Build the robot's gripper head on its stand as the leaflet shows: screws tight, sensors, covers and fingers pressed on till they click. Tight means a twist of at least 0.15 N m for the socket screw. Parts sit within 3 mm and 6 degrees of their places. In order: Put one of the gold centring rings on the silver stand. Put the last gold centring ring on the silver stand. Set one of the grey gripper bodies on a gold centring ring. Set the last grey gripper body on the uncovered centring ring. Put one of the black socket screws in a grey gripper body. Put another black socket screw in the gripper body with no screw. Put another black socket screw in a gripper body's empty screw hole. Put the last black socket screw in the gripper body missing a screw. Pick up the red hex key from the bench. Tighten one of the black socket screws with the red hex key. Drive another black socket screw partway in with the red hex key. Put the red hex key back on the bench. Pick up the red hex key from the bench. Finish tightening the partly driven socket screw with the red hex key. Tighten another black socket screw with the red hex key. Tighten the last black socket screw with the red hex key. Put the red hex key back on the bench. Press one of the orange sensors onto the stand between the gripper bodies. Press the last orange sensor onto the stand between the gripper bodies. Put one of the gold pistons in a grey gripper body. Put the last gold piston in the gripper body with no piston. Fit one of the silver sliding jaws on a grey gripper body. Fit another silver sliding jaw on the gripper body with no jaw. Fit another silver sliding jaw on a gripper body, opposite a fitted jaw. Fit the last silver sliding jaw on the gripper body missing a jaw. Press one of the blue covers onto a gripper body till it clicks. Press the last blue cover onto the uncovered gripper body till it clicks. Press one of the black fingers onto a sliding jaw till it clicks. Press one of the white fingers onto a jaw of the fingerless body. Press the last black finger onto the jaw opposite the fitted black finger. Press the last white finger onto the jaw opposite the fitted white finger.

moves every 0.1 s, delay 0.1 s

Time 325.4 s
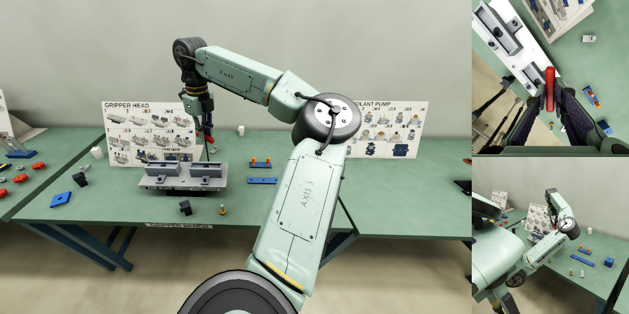C541 R470575365500600500568500573015e539536311 E501541

R499500500500553500500e500500500
R500500500500553501500e500500500
R500500500500553501500e501502501
R500500500500555501500
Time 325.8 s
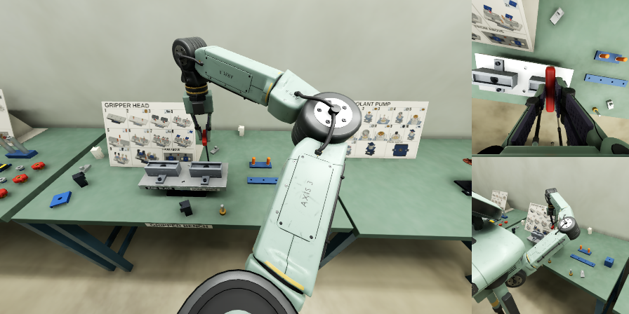C541 R470575365500600500600500503015e539536311 E501541

R499500500500555500500e500501501
R499500500500554500500e500501501
R499500500500554501500e500504502
R500500500500553501500e501501500
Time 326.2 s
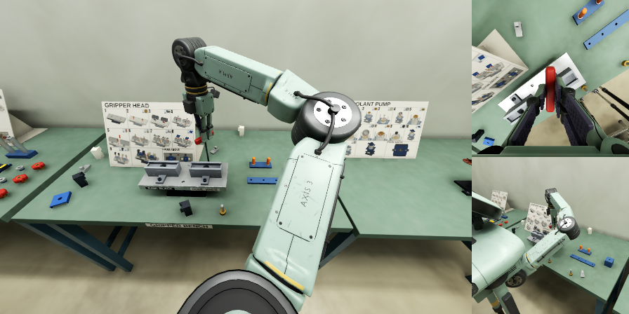C541 R470575365500600500563500422015e539536311 E501541

R500500501500553501500e501503502
R500500501500553501500e501500500
R500500500500552500500
R500500500501540500500
